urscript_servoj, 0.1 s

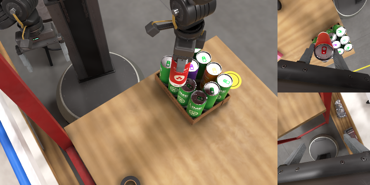R joints -19 5 -23 138 -42 -106 63, 271 -129 983, 32 0 -95, 0 -100 0, 110. L joints 99 33 -117 115 -67 -2 49, 464 238 1089, 0 0 -100, -86 51 0, 52. Torso joints 945. Camera 834 7 1754, -42 12 -90, 33 94 -3
servoj([-0.3245, 0.0818, -0.4085, 2.4119, -0.7362, -1.8454, 1.0964]) # right
rq_move(0) # right
servoj([1.7252, 0.5747, -2.0413, 2.0020, -1.1663, -0.0373, 0.8547]) # left
rq_move(134) # left
set_torso([0.945])

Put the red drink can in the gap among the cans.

servoj([-0.3244, 0.0825, -0.4093, 2.4123, -0.7377, -1.8460, 1.0986]) # right
servoj([1.7359, 0.7035, -2.0649, 1.9929, -1.1696, -0.0389, 0.7174]) # left
rq_move(147) # left
